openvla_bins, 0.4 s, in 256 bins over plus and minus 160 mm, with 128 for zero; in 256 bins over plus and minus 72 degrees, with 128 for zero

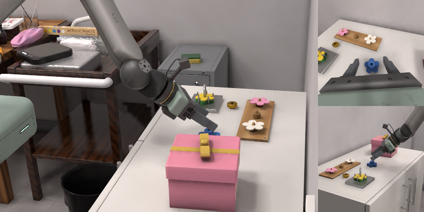R 122 33 1211, 79 49 37, 18 39 -90, 72. Camera 578, -5 -92 -40

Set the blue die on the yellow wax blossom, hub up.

130 130 129 128 129 128 151
